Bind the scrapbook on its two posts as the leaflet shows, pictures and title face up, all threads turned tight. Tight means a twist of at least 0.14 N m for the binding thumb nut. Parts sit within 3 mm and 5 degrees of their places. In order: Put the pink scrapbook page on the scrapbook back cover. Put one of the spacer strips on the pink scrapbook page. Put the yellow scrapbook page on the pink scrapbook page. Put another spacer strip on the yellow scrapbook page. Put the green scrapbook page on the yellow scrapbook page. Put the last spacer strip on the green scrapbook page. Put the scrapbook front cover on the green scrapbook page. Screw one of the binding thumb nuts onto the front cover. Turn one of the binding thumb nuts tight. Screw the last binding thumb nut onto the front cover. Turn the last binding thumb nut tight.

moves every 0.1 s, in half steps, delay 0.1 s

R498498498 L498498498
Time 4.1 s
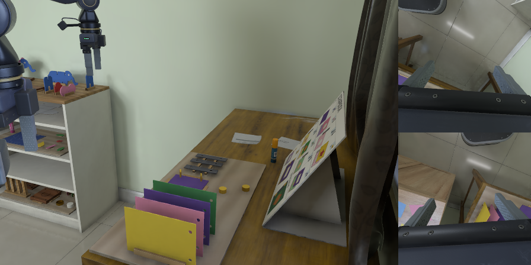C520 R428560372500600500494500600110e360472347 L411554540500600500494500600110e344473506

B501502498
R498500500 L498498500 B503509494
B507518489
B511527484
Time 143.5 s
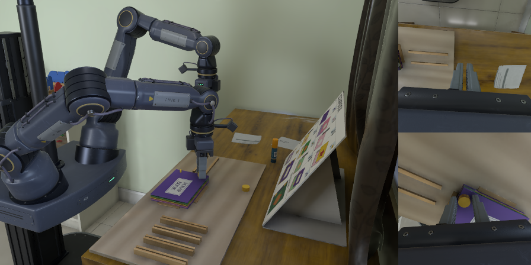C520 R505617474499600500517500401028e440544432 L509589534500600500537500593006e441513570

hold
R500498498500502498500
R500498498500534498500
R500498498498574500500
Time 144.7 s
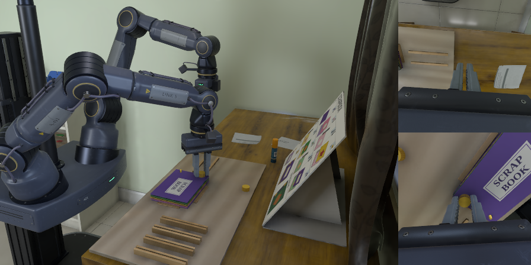C520 R505617474500600501404500473021e437537440 L509589535500600500537500593006e441513570

R498498496498604502500
R498498496500600502500
R498498496500602500500
R496498496498602500500
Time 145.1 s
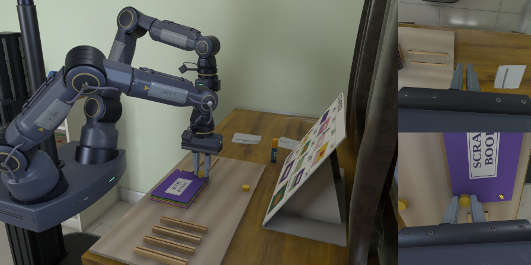C520 R505617474500600501411500546021e436534444 L509589535500600500537500593006e441513570

R496498496498602502500e497494518
R496498498500604502500
R496500498500604500500
R496498498500600500500
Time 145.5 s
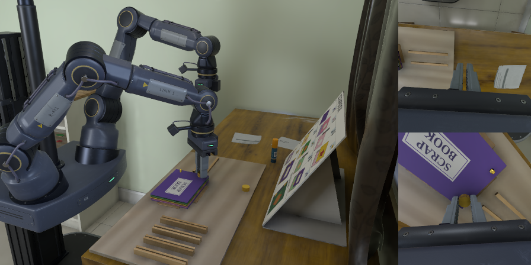C520 R505617474500600501468500595021e435532449 L509589535500600500537500593006e441513570

R496498498500600502500
R496498498500600502500
R498500498498584500500
R498498498498562500500
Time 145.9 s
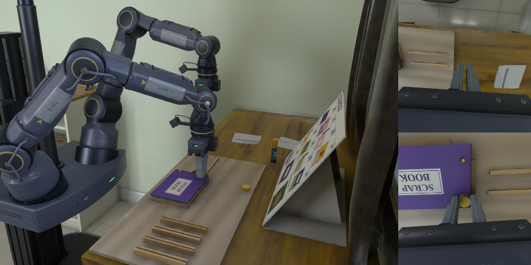C520 R505617474500600501539499592021e434530454 L509589534500600500537500593006e441513570

R498498498500550500500
R496498498500548500500
R496498498500548500500
R498498498500548500500
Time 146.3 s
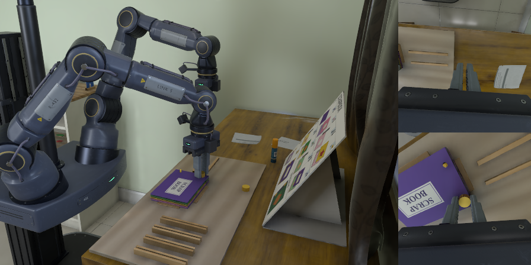C520 R505617474501600500571500571021e433530458 L509589535500600500537500593006e441513570

R498498498500548500500
R498498498500548500500
R496498500500548500500
R496498500500550500500
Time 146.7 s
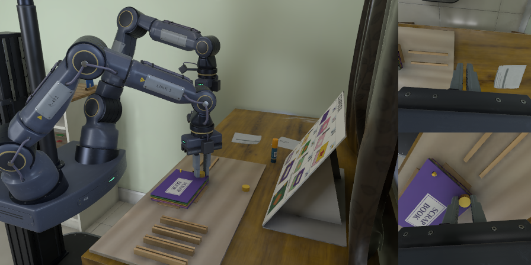C520 R505617474501600500591500542021e433529461 L509589535500600500537500593006e441513570

R498498500500548500500
R498498500500548500500
R498498498500540500500
R498498500500526500500
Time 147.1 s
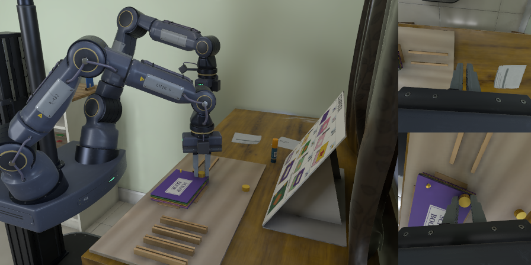C520 R505617474500600500600500508021e433529464 L509589534500600500537500593006e441513570

R498498500500518500500
R498498500500516500500
R498498498500516500500
R498498498500518500500
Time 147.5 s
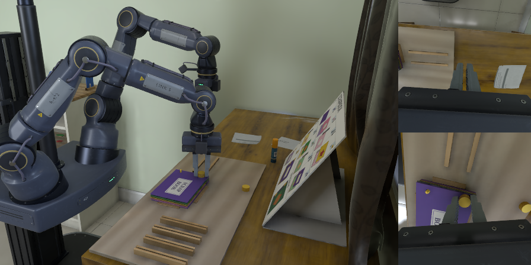C520 R505617474500600500600500495021e432529465 L509589534500600500537500593006e441513570

R498498498500518500500
R498498500500516500500
R498498500500516500500
R498498500500518500500
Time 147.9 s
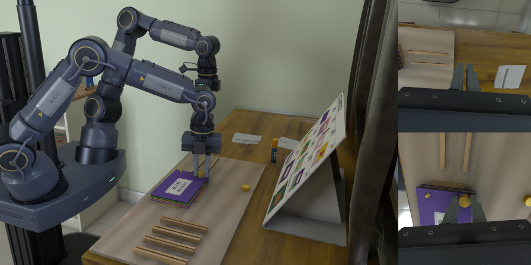C520 R505617474500600500599500483021e432529466 L509589534500600500537500593006e441513570

R498498498500518500500
R498498498500516500500
R498498498500526500500
R498498500500540500500
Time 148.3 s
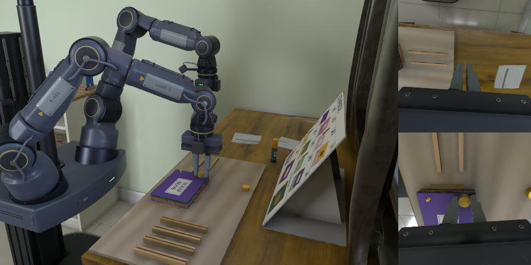C520 R505617474500600500595500470021e432529467 L509589534500600500537500593006e441513570

R498498500500548498500
R498498500500500500500
hold
hold
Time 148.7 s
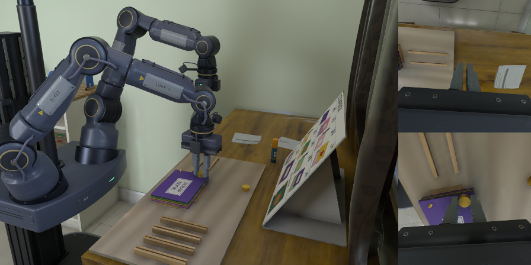C520 R505617474499600500591500458021e432529469 L509589535500600500537500593006e441513570

hold
hold
R498498498500498500515
hold
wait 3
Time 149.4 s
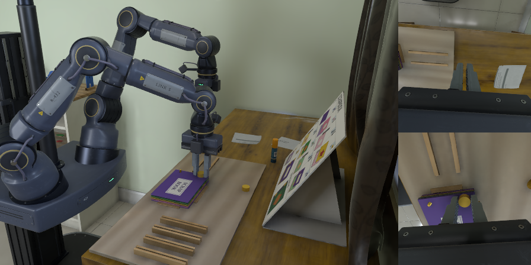C520 R505617474499600500591501459030e432529469 L509589535500600500537500593006e441513570

hold
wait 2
R498494498 L501502488500500500530
R498486498 L506506476502502502500
R496474494 L513512455502504504500
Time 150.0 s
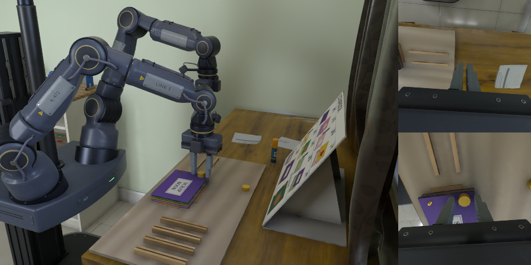C520 R505616474499600500591501460036e432529468 L509589533500600500537500593006e441514570

R491466489 L518516437504504504500
R480460473 L523522420504504504500
R469462458 L526526412504504506500
R458462441 L528528410502504504500
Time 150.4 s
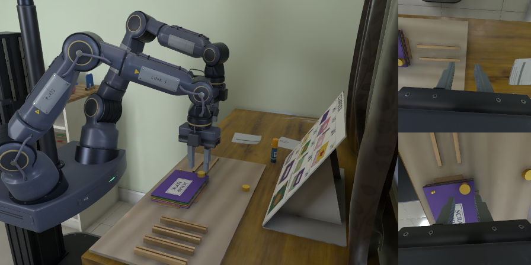C520 R502609470499600500591500460036e429526467 L514593519496600503540499592036e450517561

R449466429 L530526410502504502500
R445468423 L530526410
R445470421 L530528408
R443470419 L530528408500498498500
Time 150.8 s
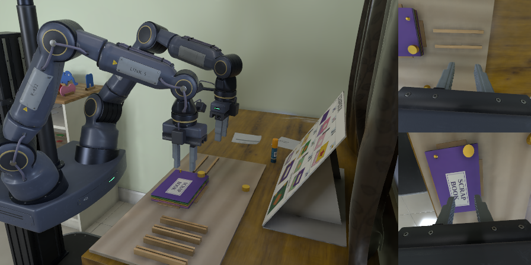C520 R492603455500600500591500460036e419519459 L521599499494600505542498591036e462524546

R445470423 L530526410498496496500
R445468421 L532526408498496494500
R443468419 L532528408496496494500
R443470423 L529524418494496494500
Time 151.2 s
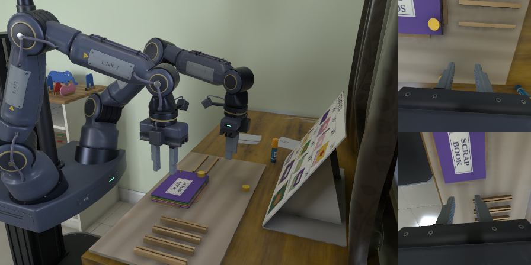C520 R480596438500600500592500460036e408514450 L528606480496600504540498592036e470536530

R445470423 L525522428494494494500
R449472431 L519514449496496494500
R456476441 L510508469498498494500
R467480458 L505504486498498496500
